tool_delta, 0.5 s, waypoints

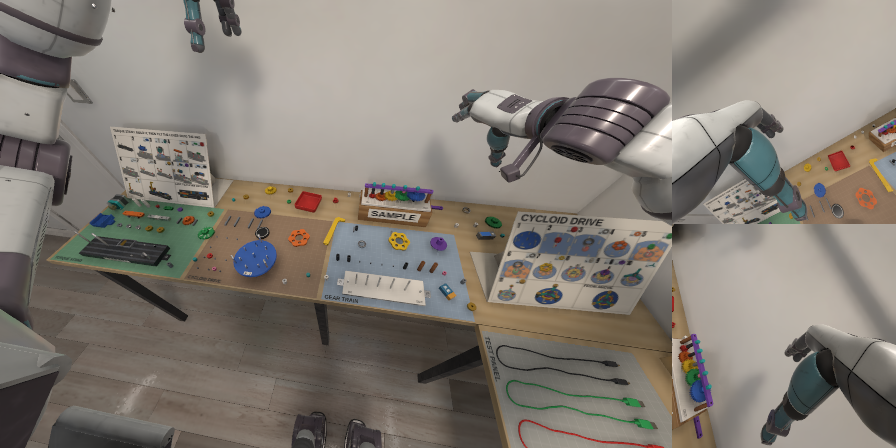R 339 274 504, 30 76 57, -48 -40 78, 119, tips 21 -14 152, 30 130 154, 6 130 154. L -239 95 581, 0 100 0, -15 0 -99, 119, tips 21 14 152, 30 -130 154, 6 -130 154. Base. Head 9 50. Camera 710, 0 76 65, 100 0 0

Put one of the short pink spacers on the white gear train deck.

R565405510545537542500t500500500i500500500m500500500 L500500500 B500500500
